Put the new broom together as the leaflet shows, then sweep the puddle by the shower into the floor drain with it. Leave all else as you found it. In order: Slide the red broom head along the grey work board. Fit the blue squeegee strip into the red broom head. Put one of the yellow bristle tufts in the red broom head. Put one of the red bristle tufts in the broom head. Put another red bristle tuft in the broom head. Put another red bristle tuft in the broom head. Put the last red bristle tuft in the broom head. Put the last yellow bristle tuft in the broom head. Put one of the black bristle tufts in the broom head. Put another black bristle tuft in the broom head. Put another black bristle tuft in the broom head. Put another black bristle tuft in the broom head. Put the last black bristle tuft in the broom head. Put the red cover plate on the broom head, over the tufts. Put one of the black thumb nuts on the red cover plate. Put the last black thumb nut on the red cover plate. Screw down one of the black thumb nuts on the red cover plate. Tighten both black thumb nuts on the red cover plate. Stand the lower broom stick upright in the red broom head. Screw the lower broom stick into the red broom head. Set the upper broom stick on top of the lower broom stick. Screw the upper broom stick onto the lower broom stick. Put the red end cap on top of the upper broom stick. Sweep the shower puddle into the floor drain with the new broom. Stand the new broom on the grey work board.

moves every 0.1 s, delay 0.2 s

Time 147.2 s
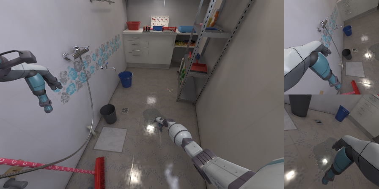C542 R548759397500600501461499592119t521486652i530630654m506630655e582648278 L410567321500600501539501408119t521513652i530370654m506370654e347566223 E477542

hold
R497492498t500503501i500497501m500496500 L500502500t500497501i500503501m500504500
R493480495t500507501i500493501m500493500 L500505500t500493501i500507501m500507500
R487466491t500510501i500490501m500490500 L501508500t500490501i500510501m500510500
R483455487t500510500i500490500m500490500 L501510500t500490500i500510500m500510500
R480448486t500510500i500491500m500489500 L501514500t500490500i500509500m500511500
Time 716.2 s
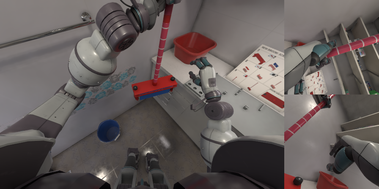C558 R572596350487538592495407537037t522530653i529586654m506587654e583653191 L538516345596473495492492401000t585382598i531457579m508453569e405611313 E500558

B498501513
B499500505
B500500502
B500501504
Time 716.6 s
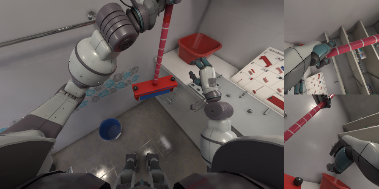C558 R572596350487538592495407537037t522530653i529586654m506587654e583653191 L538516345596473495492492401000t585382598i531457579m508453569e405611313 E500558

B500501507
B500502510
B500502512
B500502513
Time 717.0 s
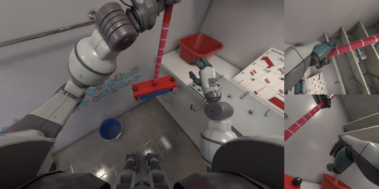C558 R572596350487538592495407537037t522530653i529586654m506587654e582653191 L538516345596474495492492401000t585382598i531457579m508453569e405611313 E500558

B500502514
B500503515
B500503517
B500503518
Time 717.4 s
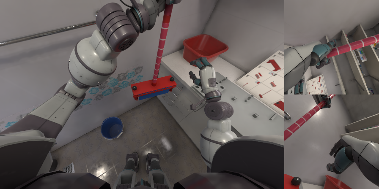C558 R572596350487538592495407537037t522530653i529586654m506587654e583653191 L538516345596473495492492401000t585382598i531457579m508453569e405611313 E500558

B500503519
B500503518
B500503518
B500503518
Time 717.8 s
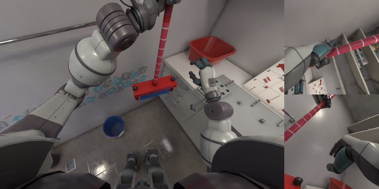C558 R572596350487538592495407537037t522530653i529586654m506587654e583653191 L538516345596473495492492401000t585382598i531457579m508453569e405611312 E500558

B500503518
B500503517
B501503516
B501503515
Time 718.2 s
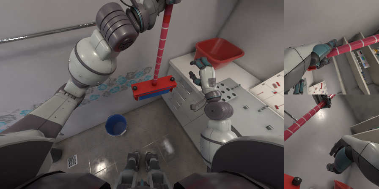C558 R572596350487538592495407537037t522530653i529586654m506587654e582653191 L538516345596474495492492401000t585382598i531457579m508453569e405611313 E500558

B500503513
B500502511
B500501509
B500501508
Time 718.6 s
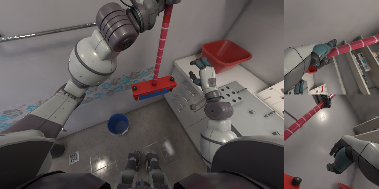C558 R572596350488538592495407537037t522530653i529586654m506587654e582653191 L538516345596474495492492401000t585382598i531457579m508453569e405611312 E500558

B500501506
hold
hold
B500500501
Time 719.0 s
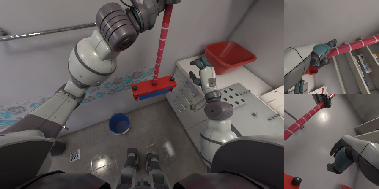C558 R572596350487538592495407537037t522530653i529586654m506587654e582653191 L538516345596474495492492401000t585382598i531457579m508453569e405611313 E500558

hold
B500501502
B500501502
B500501503
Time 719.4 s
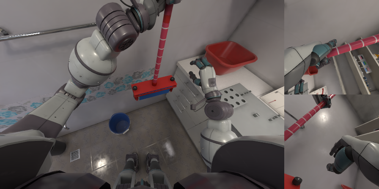C558 R572596350487538592495407537037t522530653i529586654m506587654e582653191 L538516345596473495492492401000t585382598i531457579m508453569e405611313 E500558

B500500504
B500500504
B500501505
B500501505
